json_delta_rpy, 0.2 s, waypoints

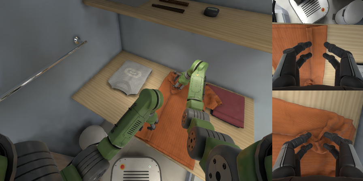R 659 -313 65, 29 18 -94, 90 -37 21, 33, tips 18 -24 147, 18 25 147, -18 24 147, -18 -24 147. L 330 -57 131, 0 0 -100, 51 86 0, 32, tips 18 24 147, 18 -24 146, -18 -24 146, -18 24 146. Base. Head 0 54. Camera 106 -2 755, 58 0 -81, 0 -100 0

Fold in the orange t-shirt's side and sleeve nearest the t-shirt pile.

{"right": {"position": {"x": -2.0, "y": 4.0, "z": -14.0}, "rotation": {"roll": -0.1, "pitch": 0.0, "yaw": 0.1}, "grip": 0.25, "thumb": {"thumb_x": 0.0, "thumb_y": 0.2, "thumb_z": 0.0}, "index": {"index_x": 0.0, "index_y": 1.1, "index_z": 0.1}, "middle": {"middle_x": 0.0, "middle_y": 0.5, "middle_z": 0.1}, "ring": {"ring_x": 0.0, "ring_y": -0.1, "ring_z": -0.1}}, "left": {"position": {"x": 0.0, "y": 0.6, "z": -0.8}, "rotation": {"roll": 0.0, "pitch": 0.1, "yaw": -0.3}, "thumb": {"thumb_x": 0.0, "thumb_y": -0.2, "thumb_z": 0.0}, "index": {"index_x": 0.0, "index_y": -1.2, "index_z": 0.1}, "middle": {"middle_x": 0.0, "middle_y": 0.2, "middle_z": 0.0}, "ring": {"ring_x": 0.0, "ring_y": 0.2, "ring_z": -0.3}}, "base": {"forward": 0.1, "left": 0.0, "turn_left": 0.0}}
